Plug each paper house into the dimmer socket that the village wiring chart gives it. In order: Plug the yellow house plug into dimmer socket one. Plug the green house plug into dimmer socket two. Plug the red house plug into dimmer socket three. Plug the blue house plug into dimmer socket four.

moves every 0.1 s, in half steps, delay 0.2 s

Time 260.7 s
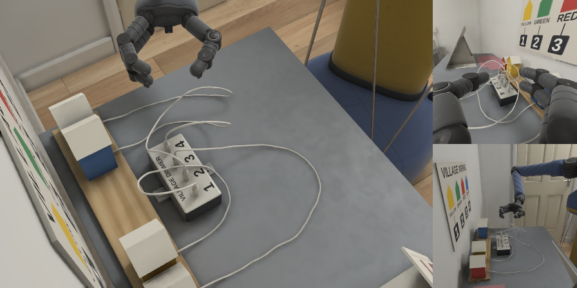C559 R484667382510506401400499490060t500458667i515540669m485540669e430617556

hold
hold
hold
hold
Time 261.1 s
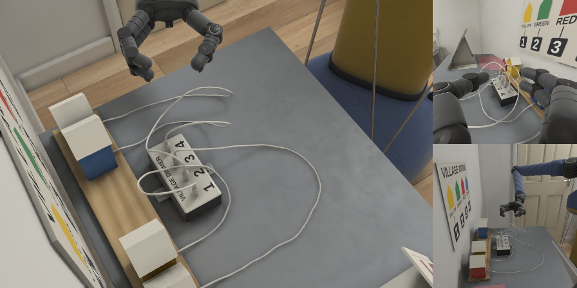C559 R484666383510506401401499490060t500458667i515540669m485540669e431616557

hold
hold
hold
hold
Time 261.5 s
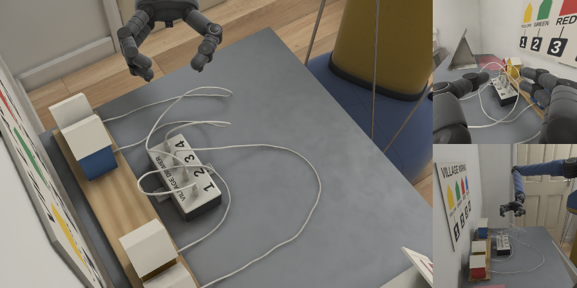C559 R484666383510506401401499490060t500458667i515540669m485540669e431616557

hold
hold
hold
hold
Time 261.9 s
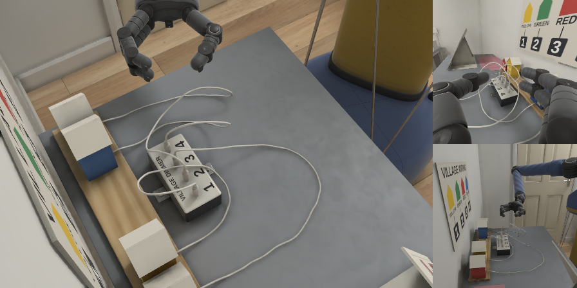C559 R484666383510506401401499490060t500458667i515540669m485540669e431616557

done
